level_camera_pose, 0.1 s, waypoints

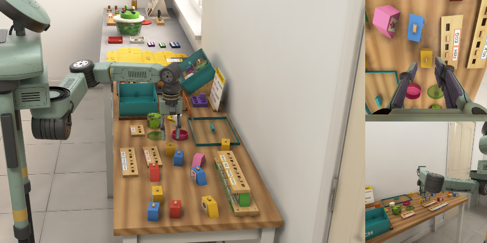R -25 842 1805, 0 100 0, -99 0 -11, 42. Base. Camera 926, 1 40 92, 100 -3 0
R494710701500600500401500489042 B500500500

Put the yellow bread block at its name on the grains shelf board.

R494717701500600500401500488042 B500499500
